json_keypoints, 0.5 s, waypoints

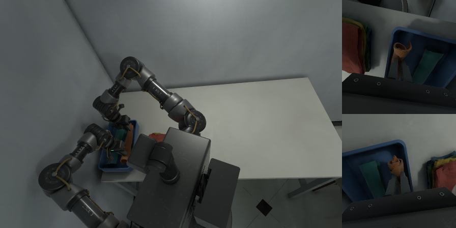R 490 -225 100, -18 -7 -98, -91 -37 19, 9. L 432 -77 99, -18 -7 -98, 91 36 -19, 8. Base. Camera -109 130 1074, 33 -46 -83, -91 -39 -14
{"right": {"points": [512.1, -216.6, 217.7, 503.7, -219.5, 97.2, 477.1, -230.1, 102.8]}, "left": {"points": [453.5, -68.3, 217.1, 445.1, -72.1, 96.7, 419.6, -82.2, 102.0]}, "base": [0.0, 0.0, 0.000]}

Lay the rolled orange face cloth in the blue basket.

{"right": {"points": [515.1, -215.2, 188.5, 507.1, -218.6, 68.1, 484.0, -228.0, 72.6]}, "left": {"points": [456.1, -67.1, 188.5, 448.7, -70.8, 68.2, 426.3, -79.9, 72.3]}, "base": [-0.7, 0.0, 0.000]}
